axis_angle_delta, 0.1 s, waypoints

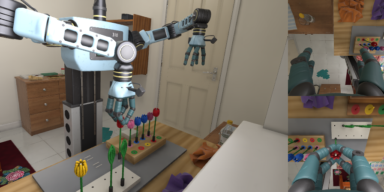R 420 -177 226, 0 -1 -100, 1 -100 1, 0, tips 19 -5 130, 19 5 131, -19 5 130, -19 -5 131. L 428 314 405, 0 0 -100, 0 -100 0, 112, tips 19 66 131, 19 -66 131, -19 -66 131, -19 66 131. Base. Camera 825 -554 465, -61 74 -27, 76 65 7

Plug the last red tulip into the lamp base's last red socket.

right position: -0.9 7.2 0.0; rotation: 0.48 0.37 -0.80 0.8; thumb: 0.0 1.2 -0.7; index: 0.0 -2.2 -1.3; middle: 0.0 -2.1 -1.2; ring: 0.0 2.1 -1.2
left position: 0.0 0.0 0.0; rotation: -0.66 -0.67 0.34 0.1
base: 0.0 0.0 0.0
